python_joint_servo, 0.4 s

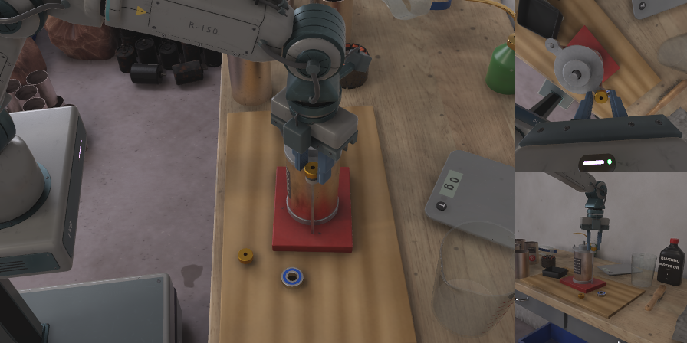R joints 29 30 18 79 -9 72 126, 596 -170 194, 0 0 -100, 68 -73 0, 31. Torso joints 531. Camera 502 -737 868, 2 65 -76, 99 -10 -6
arm.servo_j([0.514, 0.526, 0.310, 1.387, -0.158, 1.254, 2.193])
arm.gripper.move(0.031)
torso.move(0.531)

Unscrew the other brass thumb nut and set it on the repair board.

arm.servo_j([0.513, 0.526, 0.308, 1.388, -0.157, 1.252, 2.207])
arm.gripper.move(0.019)
